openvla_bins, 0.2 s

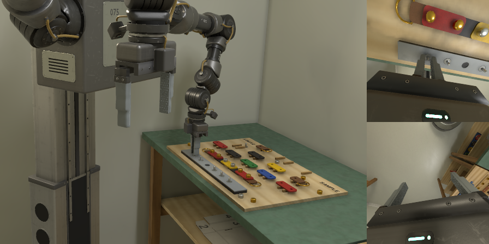R -64 -16 812, -5 96 27, 52 -20 83, 110. L 44 111 1807, -4 96 26, 41 26 -87, 15. Base. Camera 627, 5 -96 -27

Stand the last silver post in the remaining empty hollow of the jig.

128 128 128 128 128 128 255 143 110 134 128 128 128 36 128 128 128
